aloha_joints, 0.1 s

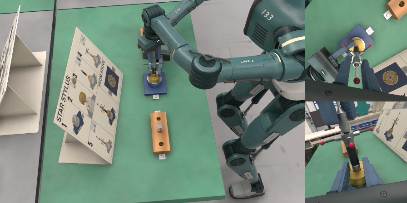R joints 41 35 -62 86 -44 37 -90, 491 2 70, 17 97 -15, 99 -17 0, 26. L joints 97 12 -95 80 -83 88 12, 491 8 162, 0 0 -100, 82 58 0, 22. Torso joints 417. Base. Camera 536 1061 1310, -2 -59 -80, -100 6 -2
[1.694, 0.213, -1.659, 1.388, -1.444, 1.534, 0.210, 0.20, 0.708, 0.608, -1.074, 1.497, -0.760, 0.642, -1.571, 0.24, 0.417, 0.000, 0.000, 0.000]

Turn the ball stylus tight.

[1.703, 0.211, -1.673, 1.382, -1.431, 1.526, 0.687, 0.20, 0.712, 0.610, -1.089, 1.489, -0.772, 0.640, -1.563, 0.24, 0.417, 0.000, 0.000, 0.000]
